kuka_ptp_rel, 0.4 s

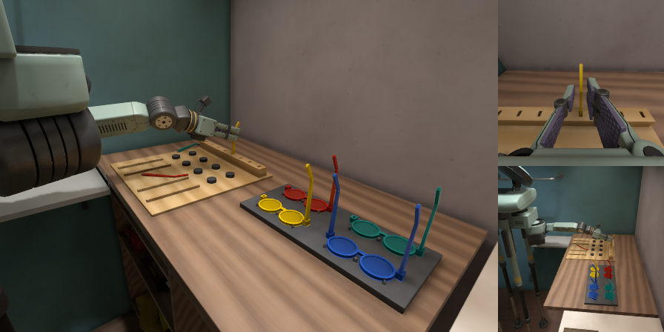R joints -106 79 91 126 129 30 -32, 742 250 912, 93 -6 -35, -6 -100 0, 20. Torso joints 618. Base. Camera 207 -403 1135, 64 67 -37, 73 -68 3

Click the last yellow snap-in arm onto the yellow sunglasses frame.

PTP_REL {A1 3.62, A2 9.30, A3 -1.11, A4 -2.16, A5 -11.40, A6 5.25, A7 1.00}
